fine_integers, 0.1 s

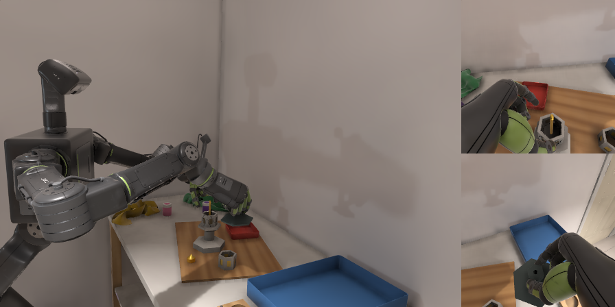R 550 -237 247, 23 51 -83, 90 -43 -1, 10, tips 15 30 124, 15 66 125, 6 45 62, -10 43 56, -22 42 50. L 493 58 171, 30 -43 -85, -82 -57 0, 42, tips 15 -7 124, 15 -86 125, 6 -44 75, -10 -40 66, -22 -39 60. Base. Camera 394 -1138 569, 15 97 -18, 99 -14 3
55001,-23724,24709,-23085,-14525,-7046,1028,1510,3016,12388,1496,6560,12461,614,4528,6235,-1004,4296,5590,-2190,4181,5048,49279,5791,17103,24892,-12958,6977,4233,1518,-748,12447,1507,-8601,12530,639,-4359,7465,-998,-4036,6603,-2158,-3928,6000,0,0,0

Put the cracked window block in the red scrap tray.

54993,-23732,24740,-23084,-14522,-7047,0,1733,4707,11879,1739,4965,11970,614,4531,6228,-1015,4320,5578,-2155,4182,5043,49502,5309,16162,24889,-12956,6974,4232,1496,-722,12478,1497,-8592,12548,640,-4361,7476,-1001,-4070,6623,-2124,-3892,6003,-4,14,0
